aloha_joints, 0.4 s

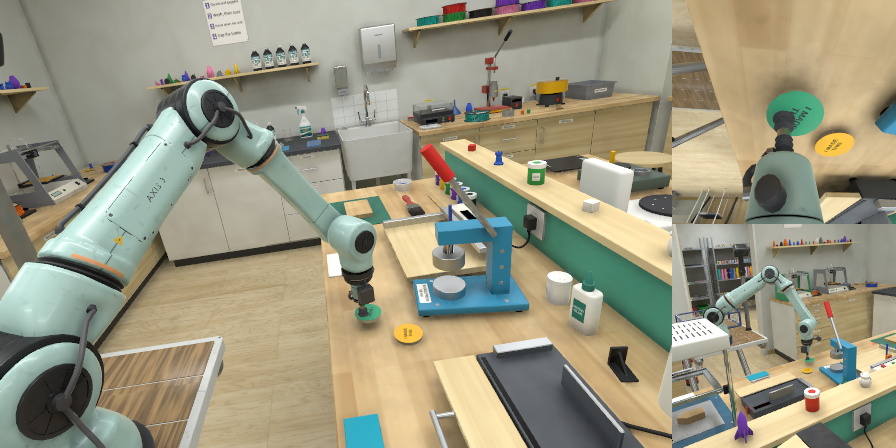R joints -65 54 -18 96 26 33 104, 646 341 887, 0 0 -100, 95 31 0, 0. Camera 605 -378 1423, 1 92 -39, 99 -7 -13
[-1.136, 0.945, -0.306, 1.682, 0.448, 0.583, 1.824, 0.00]

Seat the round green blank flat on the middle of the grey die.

[-1.164, 0.906, -0.396, 1.680, 0.420, 0.460, 1.825, 0.00]
